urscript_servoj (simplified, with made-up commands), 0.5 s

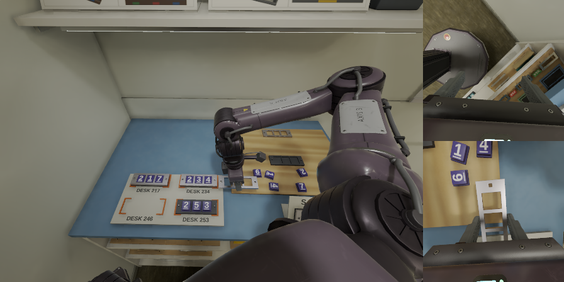R joints 101 64 -122 120 -81 -6 91, 341 -324 65, -12 -17 -98, -81 58 0, 51. L joints -33 8 -19 138 -39 -106 -27, 241 121 30, 7 10 -99, 99 7 7, 110. Torso joints 708. Base. Head -34 46. Camera 120 -47 640, 57 -39 -72, -57 -82 0
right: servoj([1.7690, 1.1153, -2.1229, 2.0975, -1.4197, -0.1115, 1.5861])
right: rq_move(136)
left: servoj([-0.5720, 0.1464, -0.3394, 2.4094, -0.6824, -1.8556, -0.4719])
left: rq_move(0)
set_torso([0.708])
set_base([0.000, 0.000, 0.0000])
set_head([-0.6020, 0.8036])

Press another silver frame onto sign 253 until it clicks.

right: servoj([1.8013, 0.6088, -2.1591, 2.0416, -1.2752, 0.0573, 1.9912])
right: rq_move(159)
left: servoj([-0.5728, 0.1463, -0.3407, 2.4098, -0.6857, -1.8558, -0.4675])
set_base([0.000, 0.000, -0.0001])
